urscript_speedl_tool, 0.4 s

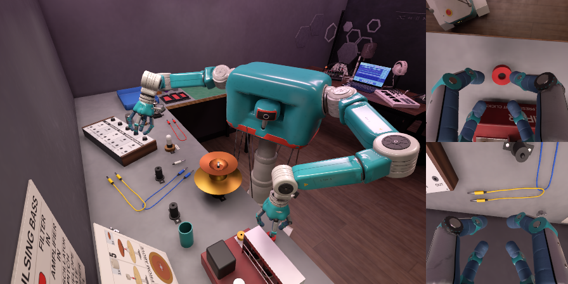R -318 475 817, -32 90 -29, -2 -31 -95, 39, tips 0 -26 123, 26 0 123, 0 26 123, -26 0 123. L 202 661 482, -3 100 1, 98 3 -19, 48, tips 0 31 123, 30 0 123, 0 -30 123, -30 0 123. Base. Camera 725, 0 55 84, 100 0 0

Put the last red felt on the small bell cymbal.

speedl(in_tool([0.000, 0.000, 0.000, 0.00, 0.00, 0.00]), a=5) # right
rq_move(177) # right
set_thumb([0.000, 0.000, 0.000]) # right
set_index([0.000, 0.000, 0.000]) # right
set_middle([0.000, 0.000, 0.000]) # right
set_ring([0.000, 0.000, 0.000]) # right
speedl(in_tool([-0.016, 0.015, 0.089, 0.00, 0.00, 0.00]), a=5) # left
rq_move(160) # left
set_thumb([0.000, 0.000, 0.000]) # left
set_index([0.000, 0.000, 0.000]) # left
set_middle([0.000, 0.000, 0.000]) # left
set_ring([0.000, 0.000, 0.000]) # left
set_base([0.000, 0.000, 0.000])
